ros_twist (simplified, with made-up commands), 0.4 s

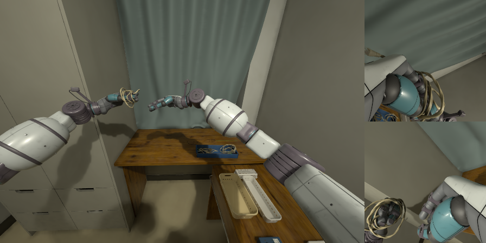R 817 164 585, -40 88 -25, 91 38 -14, 11, tips 21 42 153, 30 74 155, 6 74 154. L 788 242 648, -9 -99 14, -100 9 0, 0, tips 22 -53 153, 31 -65 156, 6 -57 153. Base. Head 0 23. Camera 177 0 771, 92 0 -39, 0 -100 0

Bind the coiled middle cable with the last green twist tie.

right_twist: {linear: {x: 0.000, y: 0.000, z: 0.000}, angular: {x: 0.00, y: 0.00, z: 0.00}}
right_gripper: {position: 0.011}
right_thumb: {thumb_x: 0.000, thumb_y: 0.000, thumb_z: 0.000}
right_index: {index_x: 0.000, index_y: 0.000, index_z: 0.000}
right_middle: {middle_x: 0.000, middle_y: 0.000, middle_z: 0.000}
left_twist: {linear: {x: 0.000, y: 0.000, z: 0.000}, angular: {x: 0.00, y: 0.00, z: 0.00}}
left_gripper: {position: 0.000}
left_thumb: {thumb_x: 0.000, thumb_y: 0.000, thumb_z: 0.000}
left_index: {index_x: 0.000, index_y: 0.000, index_z: 0.000}
left_middle: {middle_x: 0.000, middle_y: 0.000, middle_z: 0.000}
cmd_vel: {linear: {x: 0.011, y: -0.004}, angular: {z: -0.003}}
head: {pan: 0.00, tilt: 0.00}
